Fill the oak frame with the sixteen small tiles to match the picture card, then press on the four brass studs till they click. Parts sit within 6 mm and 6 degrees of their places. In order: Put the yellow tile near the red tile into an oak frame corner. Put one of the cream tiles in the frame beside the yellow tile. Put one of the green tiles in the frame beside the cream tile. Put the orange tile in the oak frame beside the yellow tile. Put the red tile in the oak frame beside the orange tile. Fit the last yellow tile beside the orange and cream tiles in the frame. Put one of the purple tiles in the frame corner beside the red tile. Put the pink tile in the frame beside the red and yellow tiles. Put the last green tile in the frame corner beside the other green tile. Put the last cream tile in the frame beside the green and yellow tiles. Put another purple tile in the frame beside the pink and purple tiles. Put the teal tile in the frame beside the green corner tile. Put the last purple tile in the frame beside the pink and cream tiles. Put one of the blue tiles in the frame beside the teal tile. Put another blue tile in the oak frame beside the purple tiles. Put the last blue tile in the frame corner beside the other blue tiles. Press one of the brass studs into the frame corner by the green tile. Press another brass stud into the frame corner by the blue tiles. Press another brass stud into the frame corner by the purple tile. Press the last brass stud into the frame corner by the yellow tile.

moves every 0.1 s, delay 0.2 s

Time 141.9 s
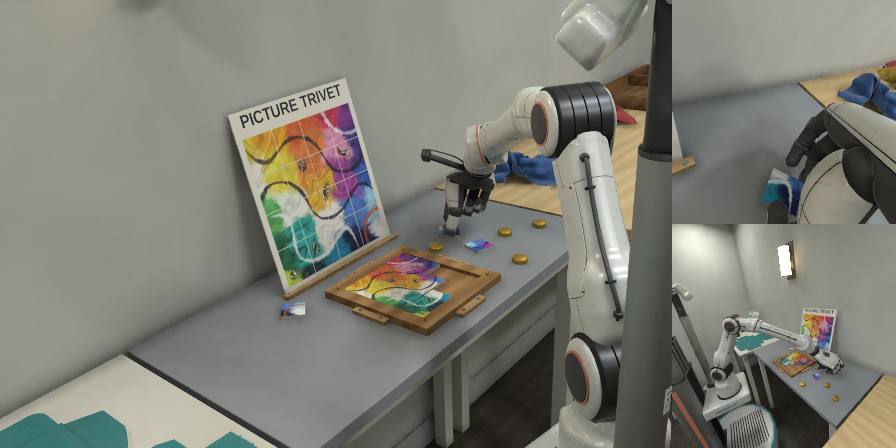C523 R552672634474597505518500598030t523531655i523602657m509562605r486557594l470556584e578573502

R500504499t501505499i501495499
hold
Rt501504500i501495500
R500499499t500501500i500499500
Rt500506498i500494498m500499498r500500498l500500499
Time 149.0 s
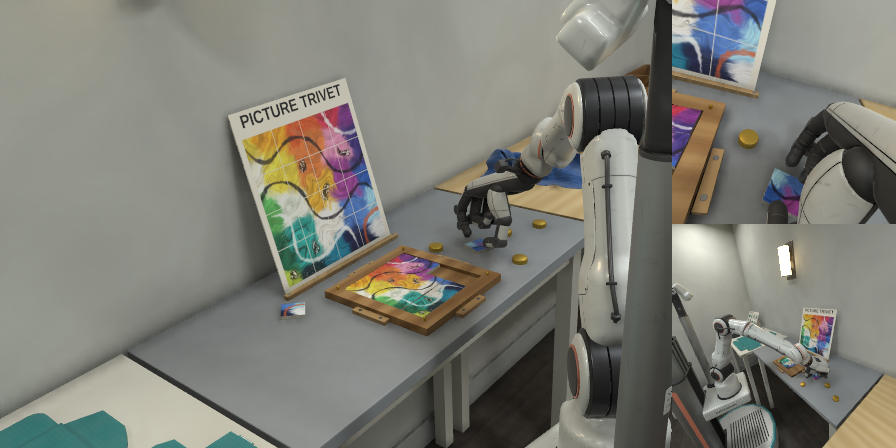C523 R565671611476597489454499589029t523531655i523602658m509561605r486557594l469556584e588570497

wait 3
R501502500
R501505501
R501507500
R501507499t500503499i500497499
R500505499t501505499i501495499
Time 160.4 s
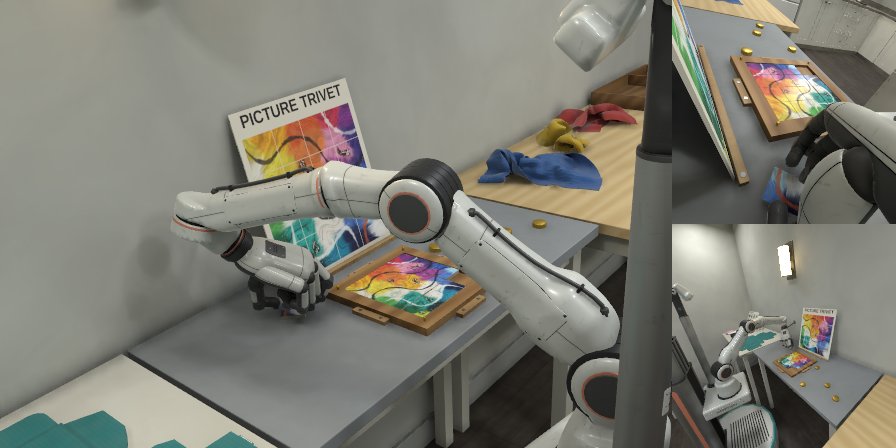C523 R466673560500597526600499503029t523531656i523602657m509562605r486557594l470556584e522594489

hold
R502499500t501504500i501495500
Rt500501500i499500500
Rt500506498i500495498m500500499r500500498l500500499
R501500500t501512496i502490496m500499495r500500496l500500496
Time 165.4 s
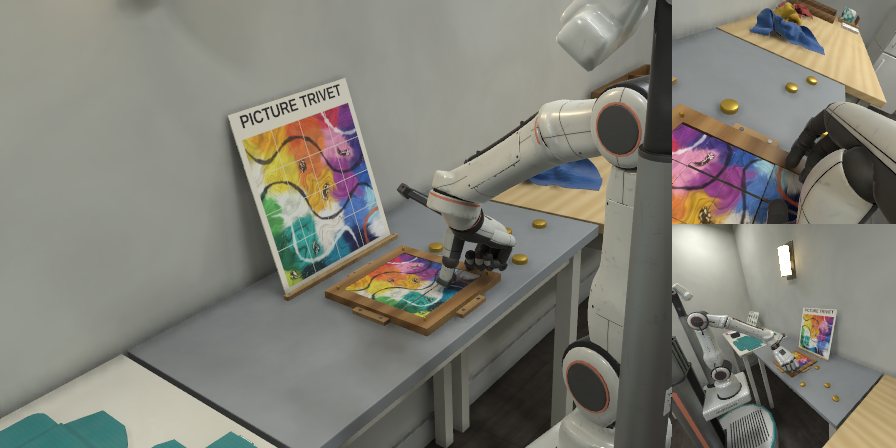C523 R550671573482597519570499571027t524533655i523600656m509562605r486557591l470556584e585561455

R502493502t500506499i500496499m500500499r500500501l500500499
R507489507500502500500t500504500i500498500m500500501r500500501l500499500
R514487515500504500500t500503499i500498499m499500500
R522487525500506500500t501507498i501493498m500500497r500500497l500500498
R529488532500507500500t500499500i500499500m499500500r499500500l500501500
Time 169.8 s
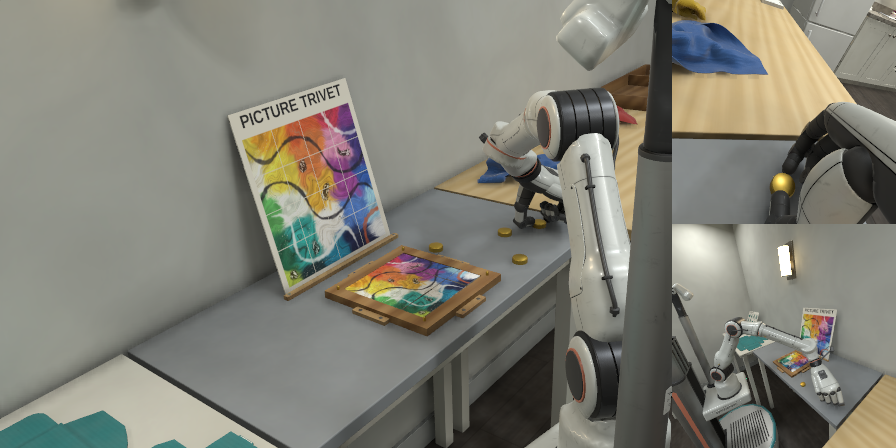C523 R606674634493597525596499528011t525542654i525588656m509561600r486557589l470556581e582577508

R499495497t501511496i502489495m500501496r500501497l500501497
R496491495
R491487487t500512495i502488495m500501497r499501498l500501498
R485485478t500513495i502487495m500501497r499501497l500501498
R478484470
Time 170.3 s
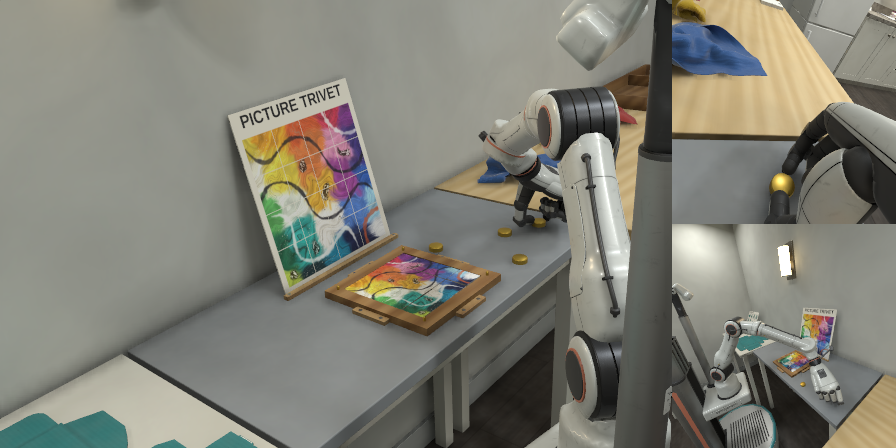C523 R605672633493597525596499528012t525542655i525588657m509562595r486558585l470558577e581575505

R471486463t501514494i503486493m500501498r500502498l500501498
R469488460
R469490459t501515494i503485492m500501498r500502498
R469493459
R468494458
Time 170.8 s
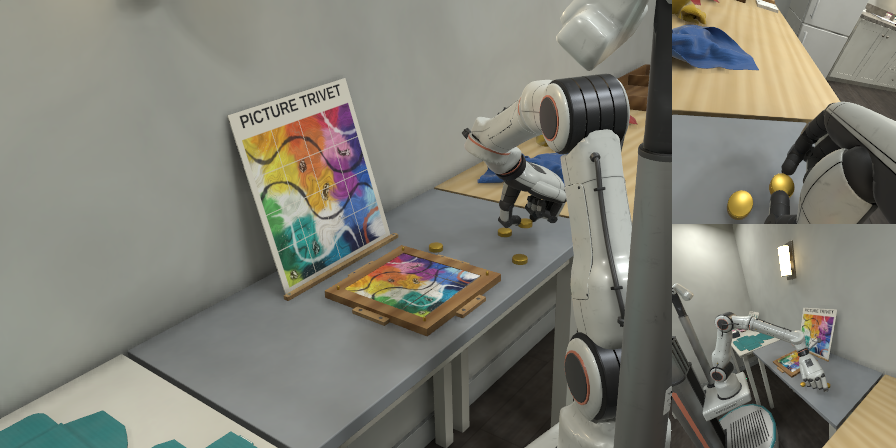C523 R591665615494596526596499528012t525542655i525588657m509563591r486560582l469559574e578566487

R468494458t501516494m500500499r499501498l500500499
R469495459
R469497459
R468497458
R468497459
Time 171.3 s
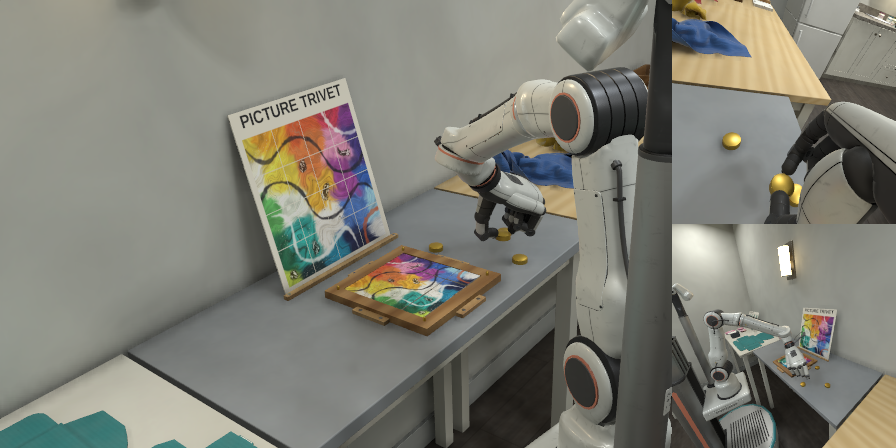C523 R572662591494596526596498528012t525542655i525588657m509564589r485561580l468559573e578562471

R468498459
R468499458
R468500458
R468500459
R468501458
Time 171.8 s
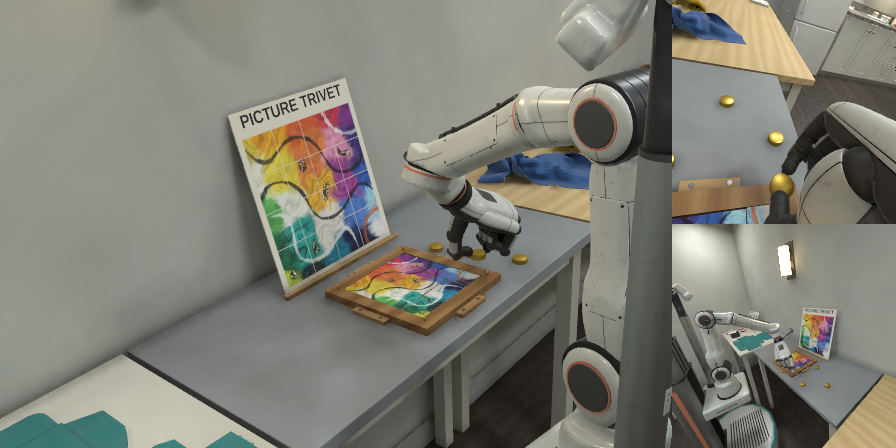C523 R556661571494596526596498528012t525542655i525588657m509564589r485561579l468559573e581561460

R468502457
R468503459
R468504460
R469506461
R474508465
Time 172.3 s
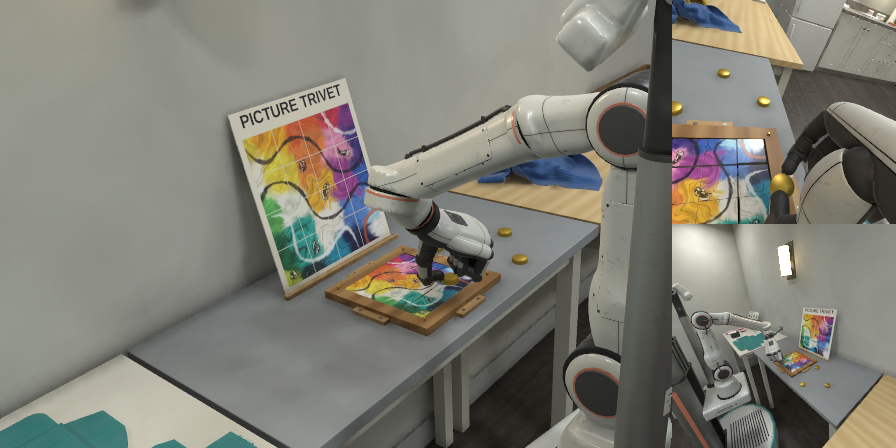C523 R538662549495596527596498528012t525542655i525588657m509564589r485561579l468559573e583561457

R480509473
R487508484
R493508491
R497505496
hold
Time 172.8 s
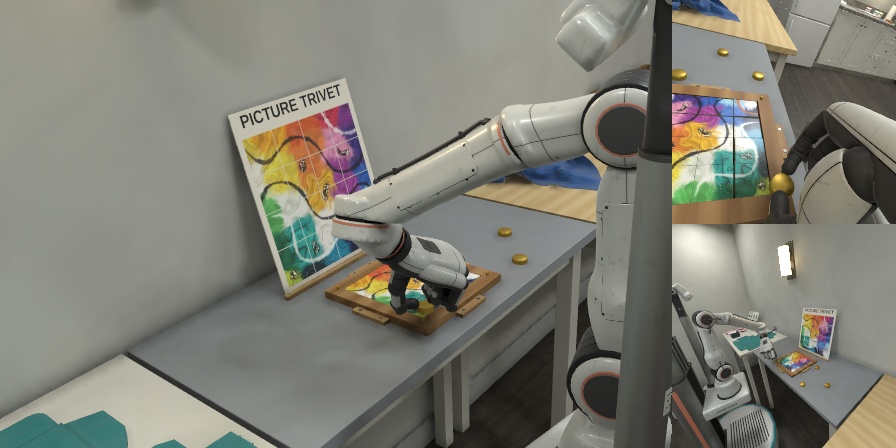C523 R527666535494596526596498528012t525542655i525588657m509564589r485561579l468559573e581561459

hold
hold
hold
hold
R501500501
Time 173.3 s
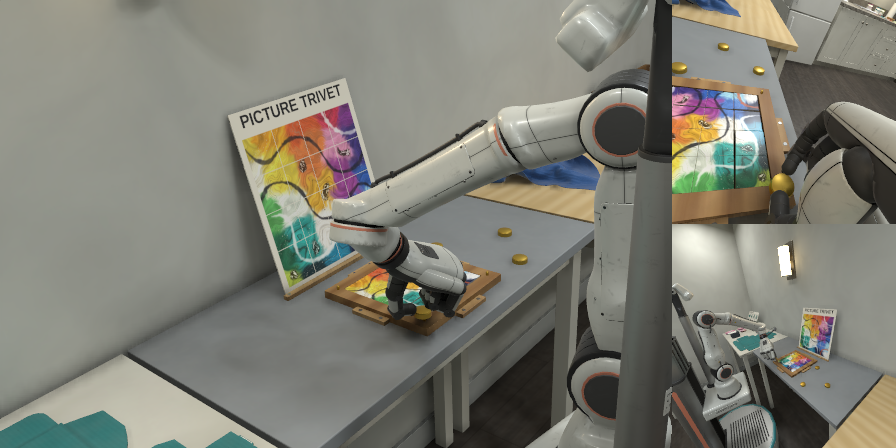C523 R526667534494597525596499528012t525542655i525588657m509564589r485561579l468559573e581561459

hold
R501500501
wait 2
R501500499
R502501499
R502503499
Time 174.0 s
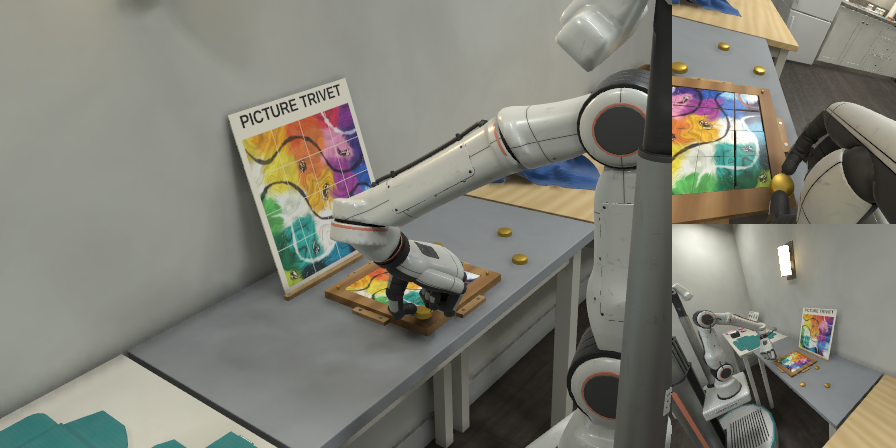C523 R527667535494597525596499528012t525542655i525588657m509564589r485561579l468559573e581561459

R501504500
R501504500
R501503500
hold
hold
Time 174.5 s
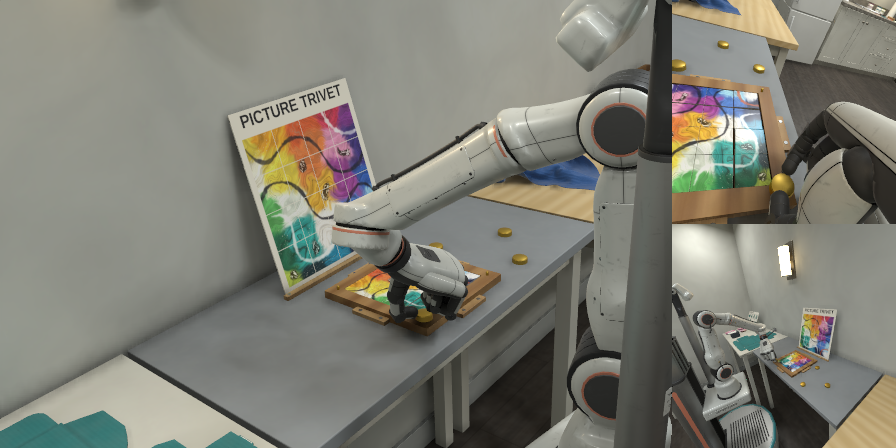C523 R527669534494597525596499528012t525542655i525588657m509564589r485561579l468559573e580561459

hold
R500503500
R500507500
R501510500
R501512500
R501512500
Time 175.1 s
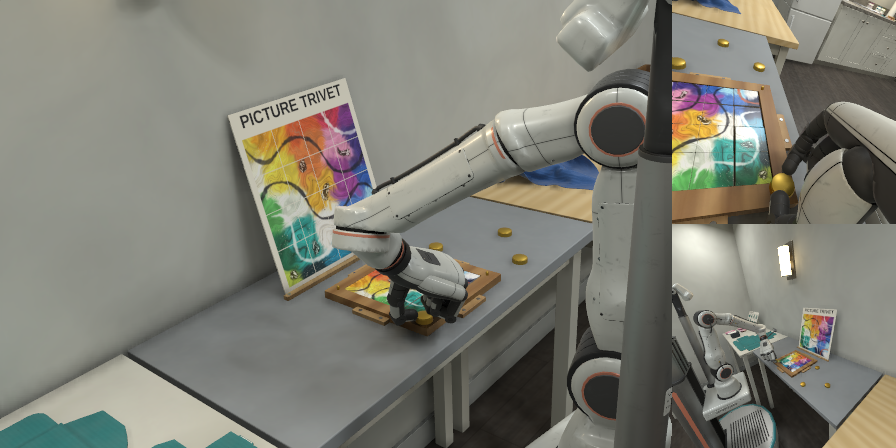C523 R527670534493596526596499528013t525542654i525588656m509564589r485561579l468559573e580561459

R500510501
R500503501
R500496501
R501496501
hold
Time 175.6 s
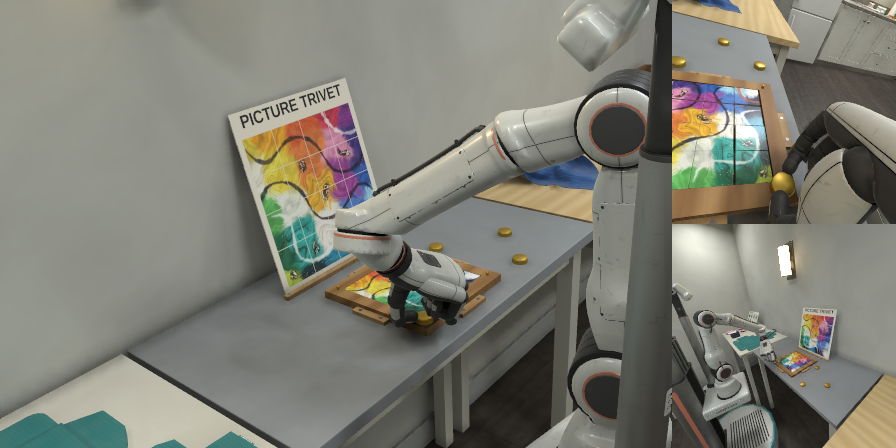C523 R527670534494597525596499528012t525542655i525588657m509564589r485561579l468559573e580561459

R500497500
hold
Rt501512494i502488494
R500498501t501504498i501496498
Rt500499500i500501500
Rt500498500
R501498500t500497500i500502500
R503495501500499500500t500496500i500503500
R506491504500498500500t500495500i499507500m500499506r500498505l501498503
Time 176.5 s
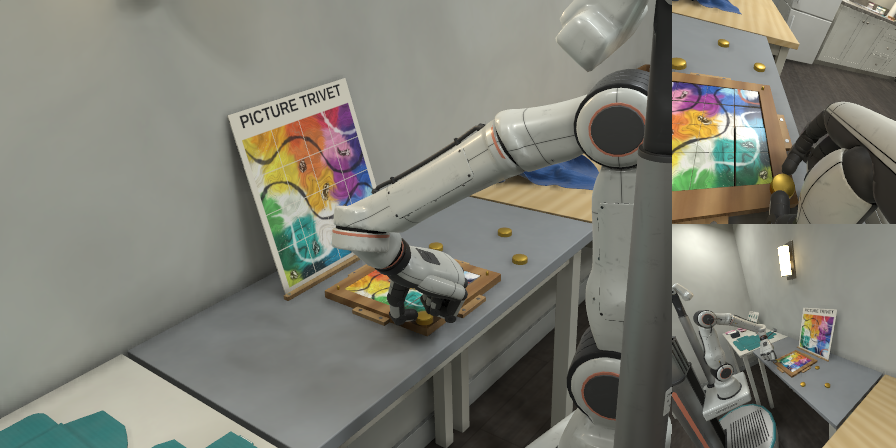C523 R527669534494597525596499528014t524541656i525589657m509564589r485561579l468559573e580561459

R512488512500494500500t500497499i499505499m500499508l501498504
R520487521500490500500t500499499m500500508r501496506l501497508
R528488529500486500500m500500508r500499507l500499505
R532490535500483500500t500501500m500499507r500499506l501500504
R534493538501482500500m500499506r500500506l501500502
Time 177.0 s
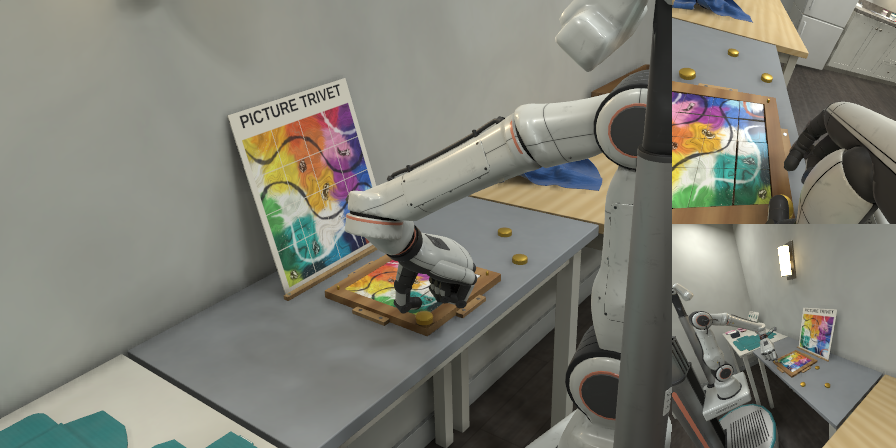C523 R535663543489597523590500543021t524537654i524595656m509563599r486557587l469556580e589561453

R536494539502482499500r500500503l501500502
R536496538502483499500m500500502r500500503l500500502
R536497539502482499500l500500502
R536499539502482499500
R535500537502483500500l501499501
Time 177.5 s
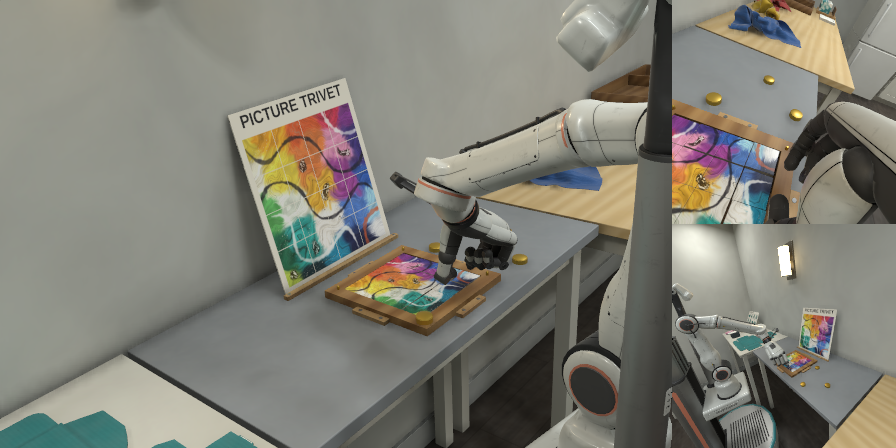C523 R553661564482597516570501572020t524538655i524595656m509562605r486557593l469556583e592563442

R533501533503485500500
R531502529503487499500
R527502525503488499500
R524503522502490499500
R522504518502491499500
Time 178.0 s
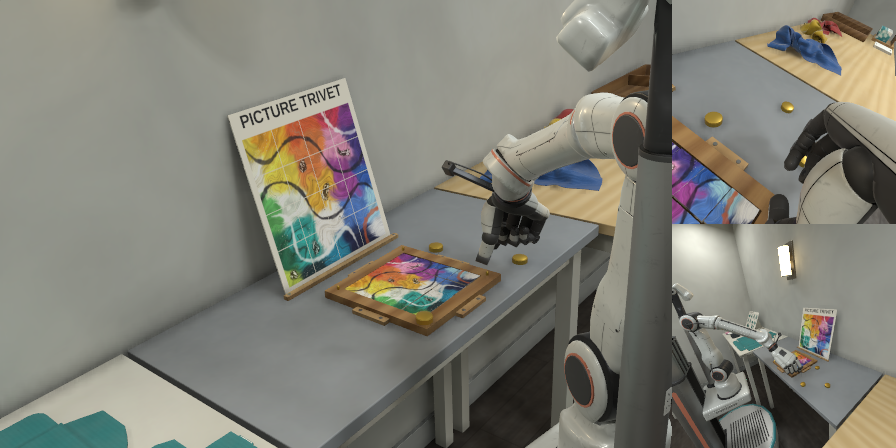C523 R568662579477597511548501588020t524538655i524595656m509562605r486557594l470555584e585561447

R521504517502491500500
R521507517501491500500
R521510516501491500500
R518511513501492500500
R513511509501495500500
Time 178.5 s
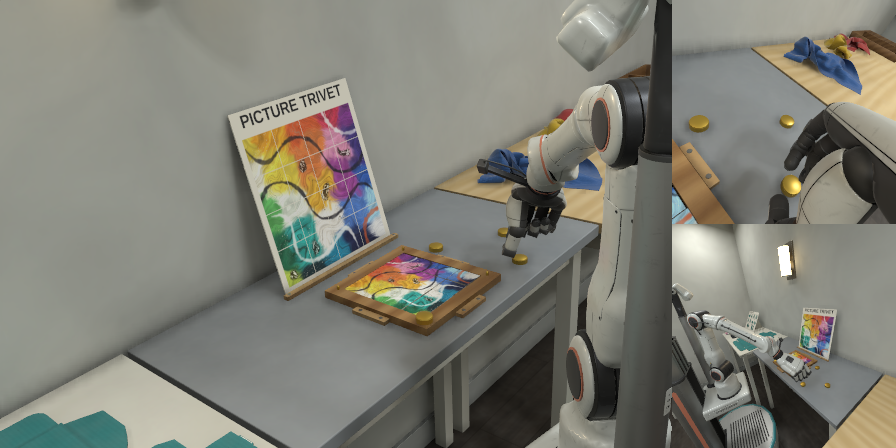C523 R579665588475597507530500595020t524538655i524595656m509562605r486557594l470555584e583561458

R507510504501498500500
hold
R500501500
hold
hold
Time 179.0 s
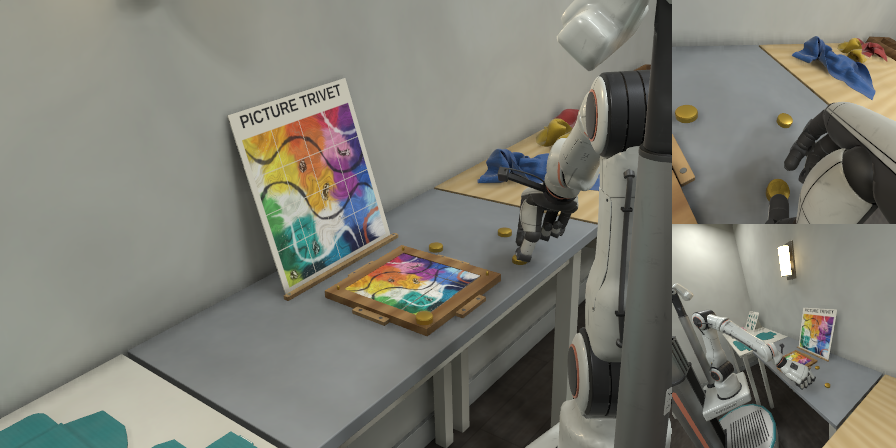C523 R584670592475597507523499597020t524538655i524595656m509562605r486557594l470555584e584561464

hold
hold
R499500499
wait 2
R500500499
R500503499
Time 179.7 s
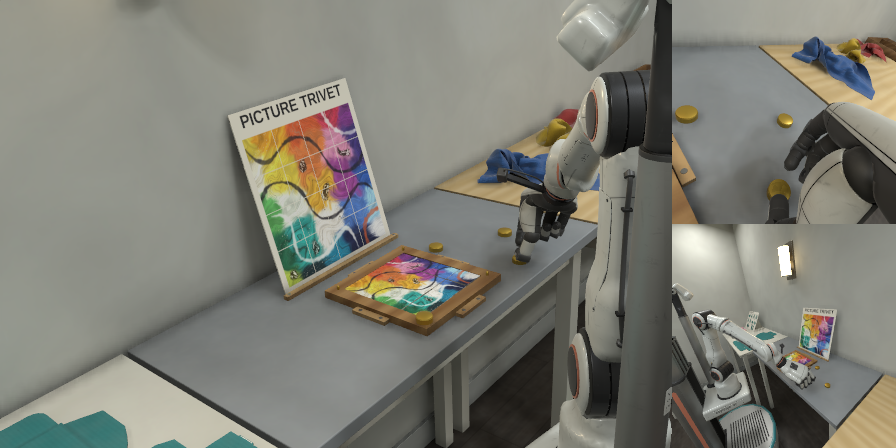C523 R583670592475597507523499597020t524538655i524595656m509562605r486557594l470555584e584561464

R500506499
R499509499
R500510499t500503500i500497500
R500507499t500508500i501492500
R500503500t500501500i500499500
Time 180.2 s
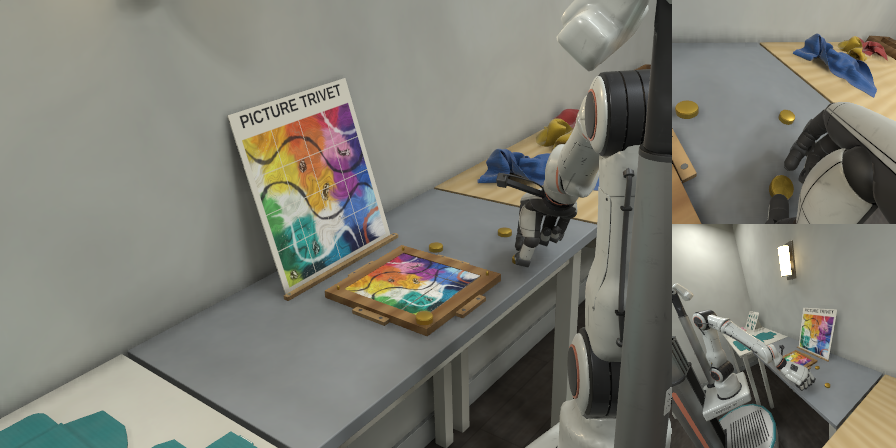C523 R583674591475597507523499597017t524539655i524594656m509562605r486557594l470555584e584561465

Rt501505498i501495498m500500497r500500497l500501498
Rt500501500i500496500m500500501r500501500l500500501
Rm500500501r500500501
R500500499t500498500i500500501r500500501l501500501
Rt500501499i500498499m500500498r500500498l501500498
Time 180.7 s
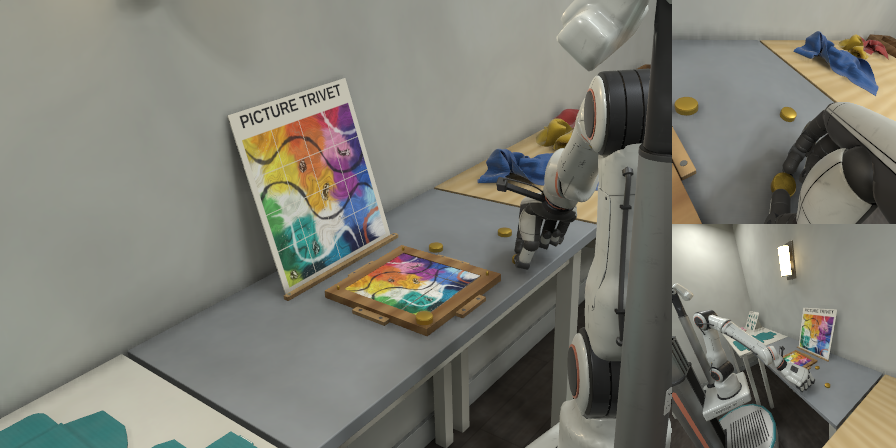C523 R583674592475596507523499597010t524543655i525589657m509561605r486557594l469555585e584561466

Rm500500496r500500496l501501497
Rt500504499i500496499l500501497
R500499499m500500497r500501497
R500496499l500500499
R499491499500499500500t501505499i501495499m500500498r500501498l501500499
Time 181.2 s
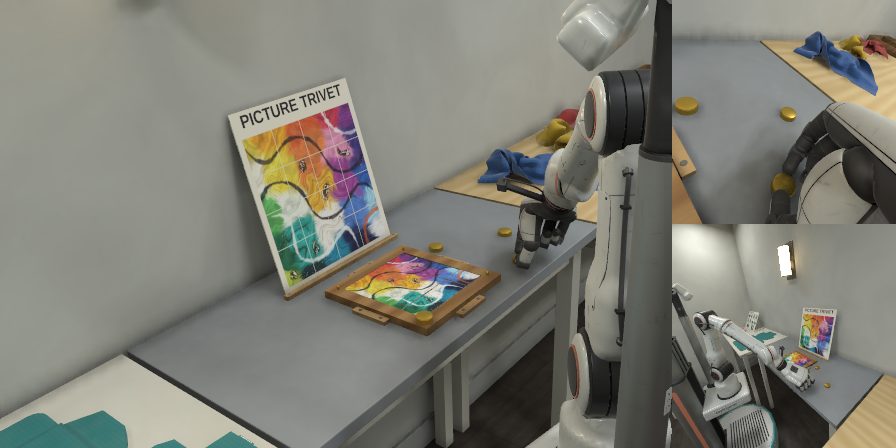C523 R583674591475597507523499597010t524543654i525588656m509562601r486558590l470557581e584561466

R494483496500496500500t501506499i501495498m500501498r500500498l501500498
R490477491500493500500t501507498i501494497m500501498
R485477485500489500500
R480480481500485500500t501508497i501492497m500500498r500501498l500500498
R476486479499483500500
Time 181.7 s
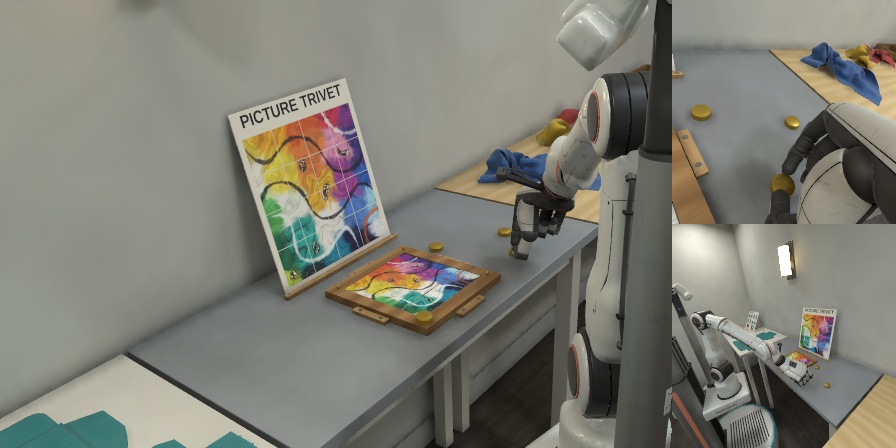C523 R579666588475597505514499599010t524543655i525588657m509563598r486558588l470557579e583561459

R476492479499483500500t501509496i502491496m500500497r499501498l500501498
R476497479499483501500
R477501479499483501500t501511495i502490495m500500498r499501498l500501499
R480506482499485501500
R484511486499489501500
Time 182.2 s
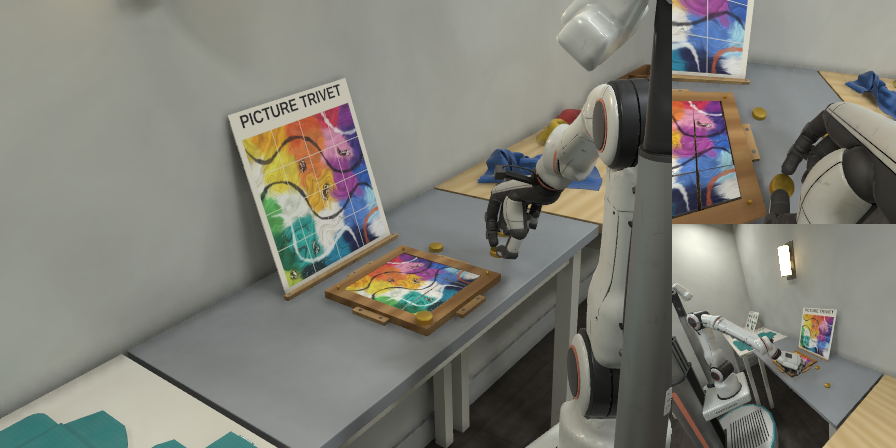C523 R566662576476597497482499598010t525543655i525588657m509562595r486559585l469558577e583561452

R491513492499494501500t501513495i502488495m500500498r500501498l501500498
R496510496500497501500i502488494m500501497
R500505498t501514494i502487494r500501497l501501498
Rt501512495i502489495m500501497r500501497l500501498
R500500500t500508497i501493497r500501497l500501498
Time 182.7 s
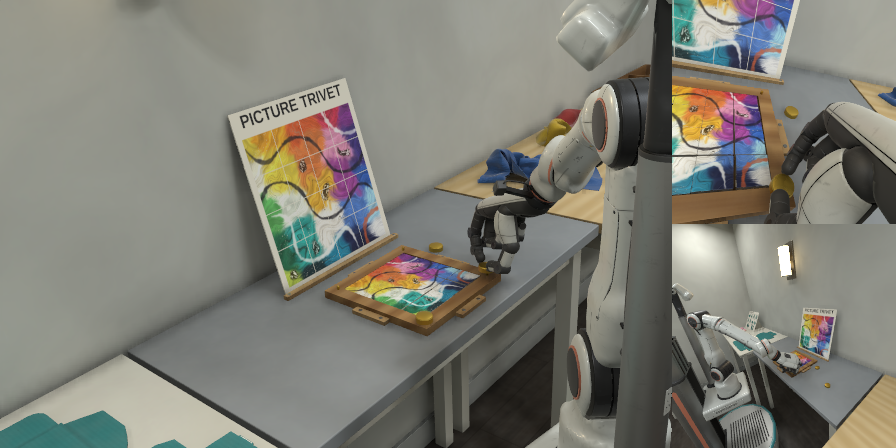C523 R562667572476597494471499596011t525544655i525588657m509563592r486560582l469559574e583561454

Rm500500498
Rm500500499
hold
R500499500
R501499502
hold
R501501501
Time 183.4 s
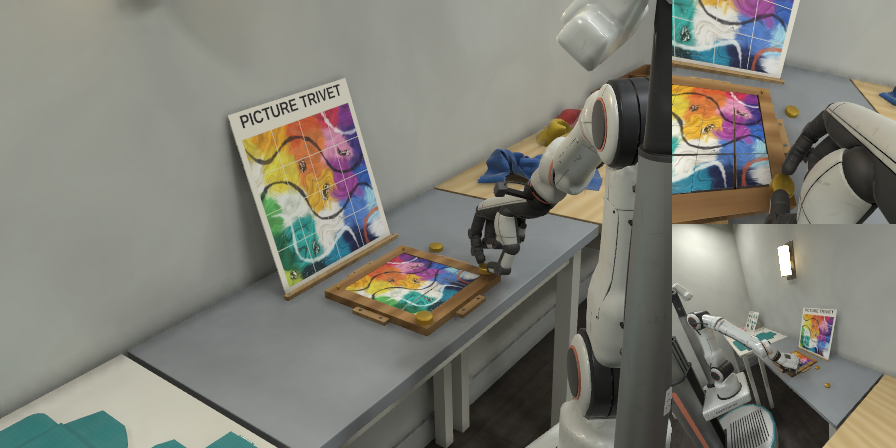C523 R562667573475597494471499596011t524544655i525588657m509564589r486561580l469559573e583561454

R500502500
R500503499
R500504499
R500505499t501509496i502491496
R500506499t501511495i502490495
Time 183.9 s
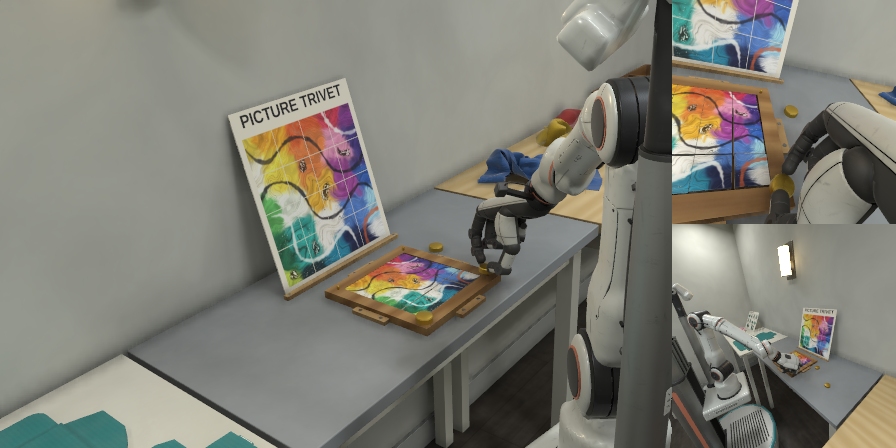C523 R562668573475597494472499596011t524544655i525588657m509564589r486561580l469559573e583561455

Rt501513495i502488494
Rt501512495i501489495l500500499
Rt501510496i501492496m500500499
Rt501508497i501493497
R500502500
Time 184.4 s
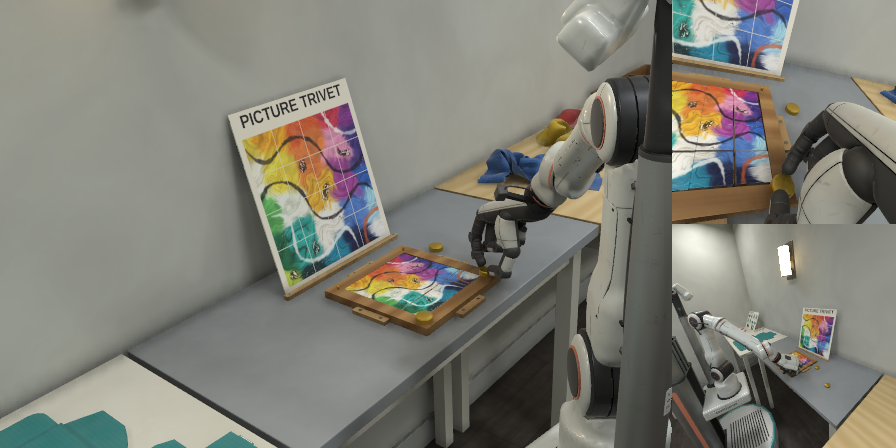C523 R562669573475597494471499596011t525543655i525588657m509564589r486561579l468559572e583561455

R500505500l501500500
R500509500t500509496
R500512500t500511496i501491497
R500513500t500513495i502490496
Rt500515496i502489496
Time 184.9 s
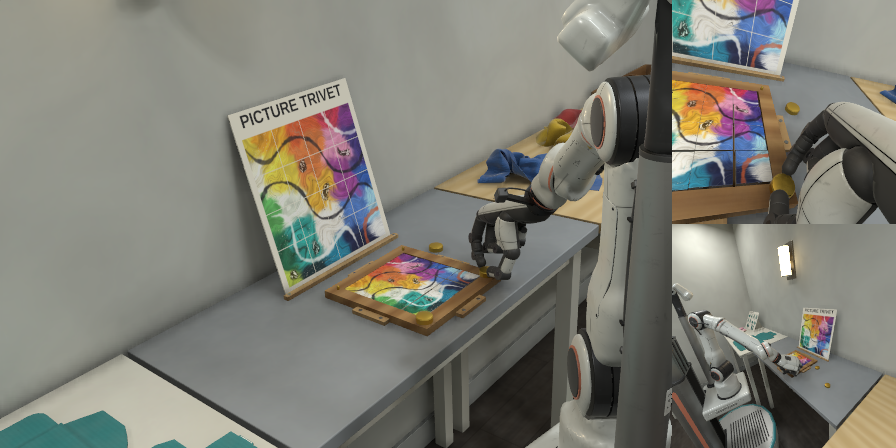C523 R562670573475597494472498596012t525542654i525587655m509564589r486561579l469559572e583561456

R500507499499500500500t500516495i502488495
R500499499t500518495i502486495
R500496499t500518494
hold
Ri503485492
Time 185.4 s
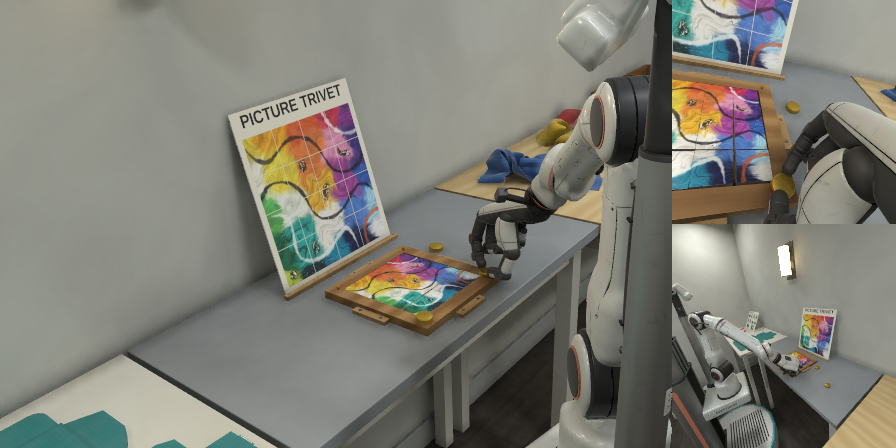C523 R562670572475597493472499596011t525543656i525587657m509564589r486561579l469559572e583561456

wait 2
Rt500508496i501492496
R499499500t500499500i499500500
Ri500501500
R500498500t500498500i500502500
R501495501500499500500t500498500i500503500
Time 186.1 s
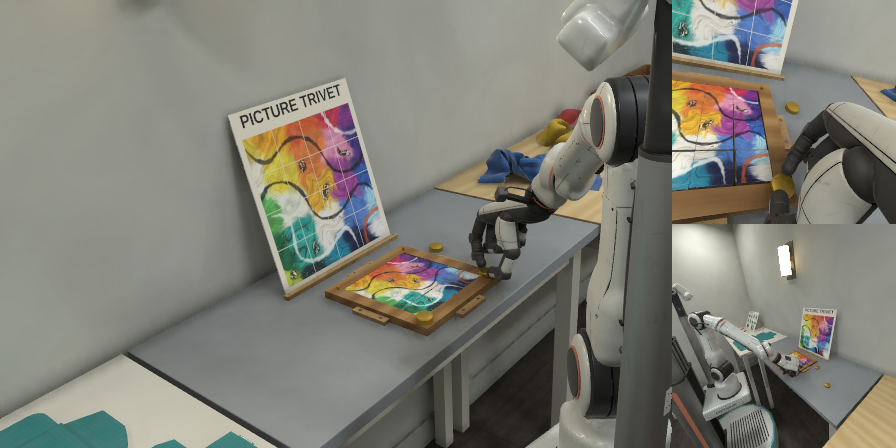C523 R562670573475597493472499596012t525542656i525587657m509564589r486561579l469559572e583561456

R502491504t500496500i499505500m500499502r500499501l500499501
R505487513500496500500t499495499i499507500m500499508r500500505l501498505
R509485523500493500500t499497499i499505500m500500510r500498505l502496506
R513487535500491500500m500500509r500498509l501498507
R517490544500488500500m500500508r500498507
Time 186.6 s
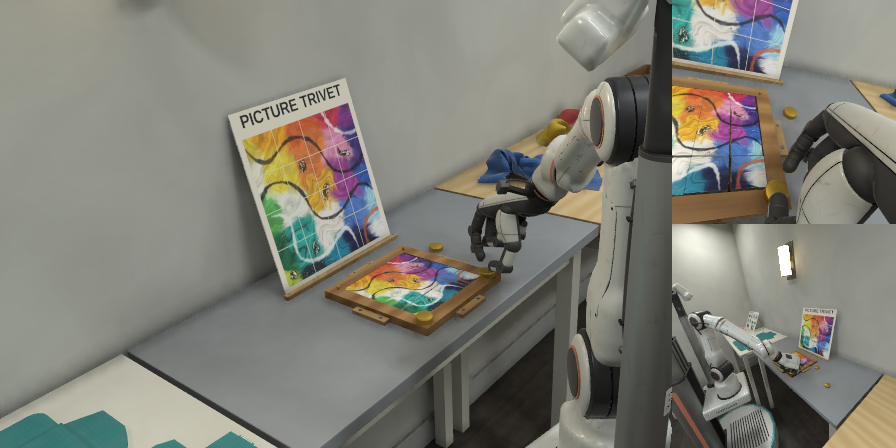C523 R564664578475597492466499594020t524537655i524595657m509563596r486560584l469557576e584561461

R518494548500487500500m500499506r500499507l500500503
R518497548500487500500m499499505r500499504l501500502
R518500548500487500500l501500502
R518502548501488501500m500500501r500500502l501500503
R517505547501488501500r500500501
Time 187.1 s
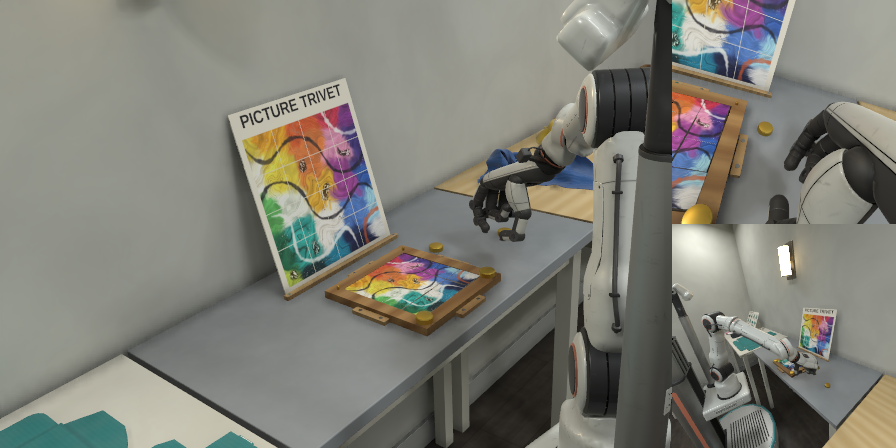C523 R573661600478597486446500584020t524537655i524596657m509562605r486557593l470556581e590568492

R517508544501488500500l500500502
R514512536501490500500
R510514528501493500500
R505512516501497500500
R502509507502499500500
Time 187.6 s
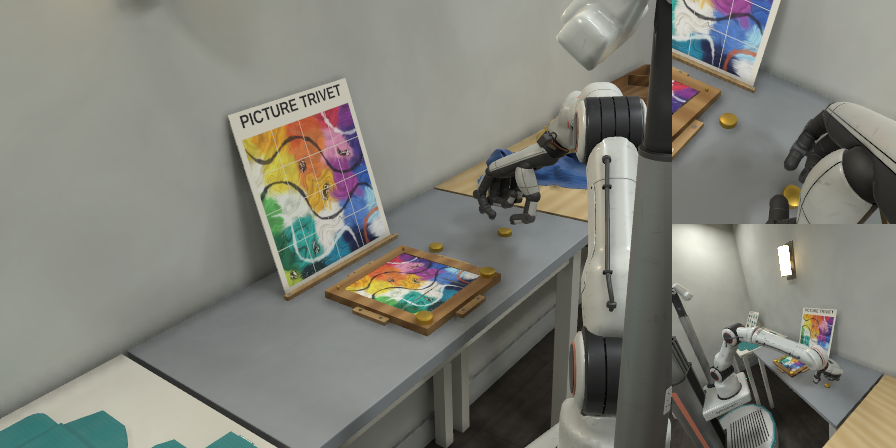C523 R582666623482596481429500570020t524537655i524596657m509562605r486557594l470556584e598587519

R500504501
R500500499501500500500
hold
hold
hold
